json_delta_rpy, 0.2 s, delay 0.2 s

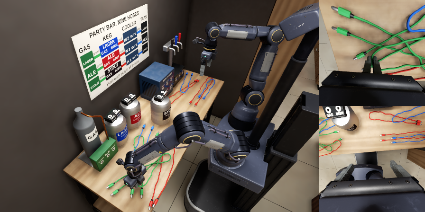R 349 -144 1171, 0 0 -100, 0 -100 0, 110. L 415 497 813, 0 0 -100, -10 -99 0, 5. Base. Camera 106 814 1759, 36 -64 -68, -86 -50 1

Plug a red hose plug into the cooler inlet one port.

{"left": {"position": {"x": 0.3, "y": 3.9, "z": -3.4}, "grip": 0.00}}
